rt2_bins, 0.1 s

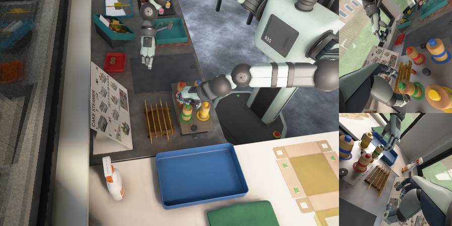R 604 -223 200, -1 -1 -100, 59 80 -1, 23, tips 14 14 90, 14 64 92, 6 37 62, -8 33 55. L 574 19 180, 0 -1 -100, -47 88 -1, 51, tips 13 -7 104, 20 -71 106, 5 -71 105, -9 -34 56. Base. Camera 968 436 929, -33 -46 -82, -84 54 4

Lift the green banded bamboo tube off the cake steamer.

0 128 128 128 128 128 128 181 128 128 128 128 128 128 128 128 128 128 128 128 128 128 119 128 128 128 92 128 128 128 128 128 128 128 128 128 128 128 128 128 128 128
